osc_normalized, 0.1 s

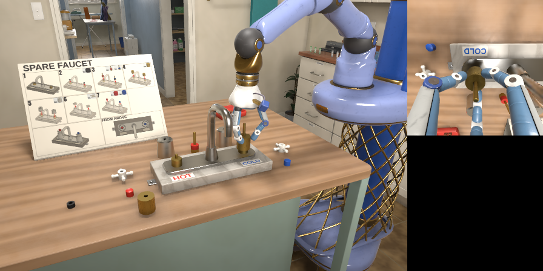R 643 190 932, 0 0 -100, 86 -51 0, 37, tips 0 -26 146, 25 7 146, -20 18 146. Base. Camera 1046 882 1290, -34 -84 -41, -93 38 -1

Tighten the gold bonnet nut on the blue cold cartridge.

[-0.002, 0.000, 0.065, 0.000, 0.000, 0.000, 0.32, 0.000, -0.040, 0.000, 0.040, 0.043, 0.001, -0.043, 0.005, 0.000, 0.000, 0.000, 0.000]
